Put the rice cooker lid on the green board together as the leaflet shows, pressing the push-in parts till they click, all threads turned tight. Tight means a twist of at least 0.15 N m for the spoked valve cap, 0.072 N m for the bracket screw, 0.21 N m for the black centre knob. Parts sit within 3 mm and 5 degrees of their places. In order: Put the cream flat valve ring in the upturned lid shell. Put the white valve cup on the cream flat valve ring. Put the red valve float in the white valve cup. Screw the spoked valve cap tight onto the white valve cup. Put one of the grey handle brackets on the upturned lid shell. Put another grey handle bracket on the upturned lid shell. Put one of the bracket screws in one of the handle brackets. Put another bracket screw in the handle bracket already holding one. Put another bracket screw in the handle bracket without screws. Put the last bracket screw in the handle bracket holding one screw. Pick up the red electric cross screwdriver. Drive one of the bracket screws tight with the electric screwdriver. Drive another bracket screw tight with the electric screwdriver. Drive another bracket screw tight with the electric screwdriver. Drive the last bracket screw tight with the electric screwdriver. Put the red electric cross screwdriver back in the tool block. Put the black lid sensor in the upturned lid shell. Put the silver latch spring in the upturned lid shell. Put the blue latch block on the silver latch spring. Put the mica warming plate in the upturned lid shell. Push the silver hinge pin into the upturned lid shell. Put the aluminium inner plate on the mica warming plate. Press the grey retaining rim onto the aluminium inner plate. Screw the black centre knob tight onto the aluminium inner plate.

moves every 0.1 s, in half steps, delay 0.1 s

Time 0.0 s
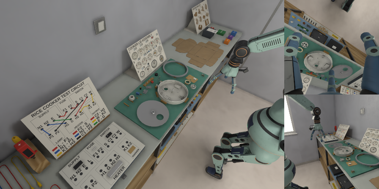C548 R633676432500600500444500417142t500418647i571541647m429541647e699565401

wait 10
B502502500
B508506498
B517513497
B526519495
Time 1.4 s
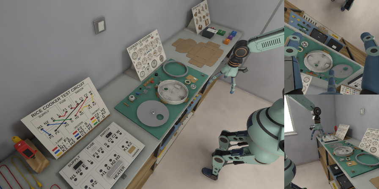C548 R630676433500600500444500417142t500418647i571541647m429541647e695565401

B532524494
B537528493
B541532493
B544533492
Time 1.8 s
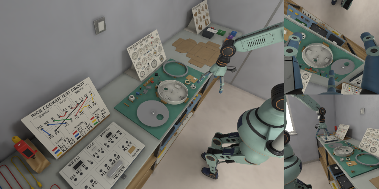C548 R610676433500600500442500418142t500418647i571541647m429541647e675565400

B546534492
B544533492
B541532492
B537528493
